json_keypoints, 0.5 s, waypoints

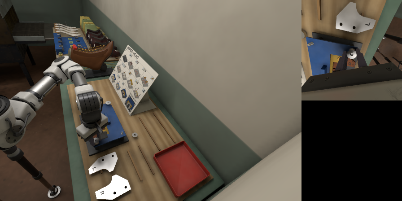R 528 -62 90, 0 0 -100, -85 -53 0, 27. Base. Camera 533 -443 649, 39 65 -65, 91 -40 15
{"arm": {"points": [527.8, -61.4, 210.1, 548.0, -49.5, 90.1, 508.1, -74.1, 90.1]}, "base": [0.0, 0.0, 0.000]}

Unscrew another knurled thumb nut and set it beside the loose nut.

{"arm": {"points": [528.0, -61.1, 210.1, 534.4, -53.2, 90.1, 522.5, -69.2, 90.1]}, "base": [-0.2, 0.0, 0.000]}
